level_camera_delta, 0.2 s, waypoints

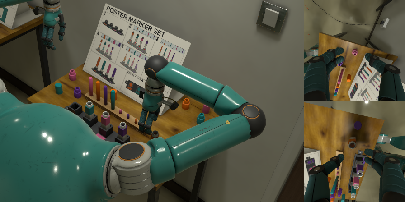R 61 931 907, -1 100 1, -41 0 -91, 49, tips 0 -34 146, 12 32 146, -12 32 147. L -316 898 1299, 0 100 0, 39 0 92, 51, tips 0 35 145, 12 -33 147, -12 -34 147. Base. Camera 1069, 5 67 74, 100 -7 0

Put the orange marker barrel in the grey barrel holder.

R516509495500497499500t500501500i500500500m500500500 L500500500500500500501t500499500i500500500m500500500 B500500500
